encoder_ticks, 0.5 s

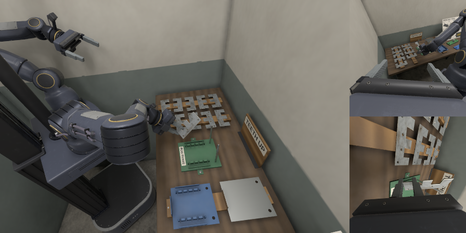R joints 72 52 59 139 39 -71 12, 401 -361 923, 57 -38 -73, 71 -23 67, 24. L joints -14 -39 7 140 39 37 109, 263 61 1241, 53 -74 -42, -84 -52 -14, 110. Torso joints 582. Base. Camera 95 -754 1508, 42 57 -70, 75 -66 -8
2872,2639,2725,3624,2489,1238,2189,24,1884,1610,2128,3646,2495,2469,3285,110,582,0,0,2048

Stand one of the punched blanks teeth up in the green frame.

3038,2849,2881,3570,2333,1166,2657,0,1885,1609,2130,3645,2494,2471,3287,110,581,0,0,2048
